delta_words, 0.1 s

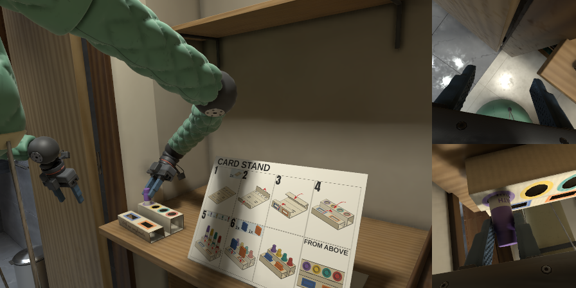R -273 371 1089, -47 67 -57, 74 -4 -67, 26. L -536 356 1035, 11 93 36, 96 0 -29, 71. Base. Camera 464, -1 18 98, 100 6 0

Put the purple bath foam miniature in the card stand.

R down 17 tipaway 0 close 4 L right 0 tipaway 0
